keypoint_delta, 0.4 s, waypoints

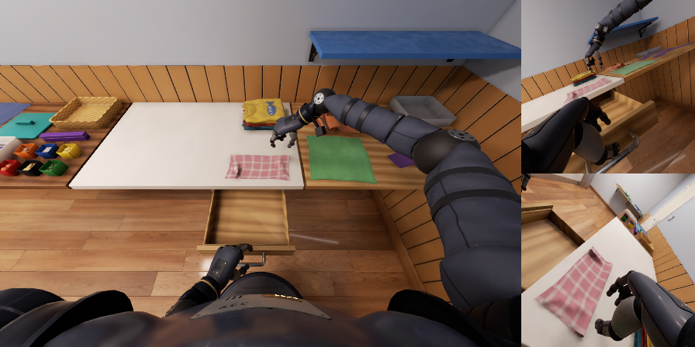R 84 486 502, -3 99 11, -100 -3 0, 29, tips 15 16 125, 15 77 125, 7 43 74, -10 40 66, -21 40 60. L -39 586 110, 44 86 27, -20 39 -90, 21, tips 15 -22 124, 15 -72 126, 6 -44 74, -10 -41 66, -21 -39 59. Base. Head 0 53. Camera 1377, 0 80 60, 100 0 0

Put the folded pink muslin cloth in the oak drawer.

R465505518512499490503502490t500500500i500500500m500500500r500500500l500500500 L530449587443521475489521470t500506500i500495500m500500500l500500500 B500500500
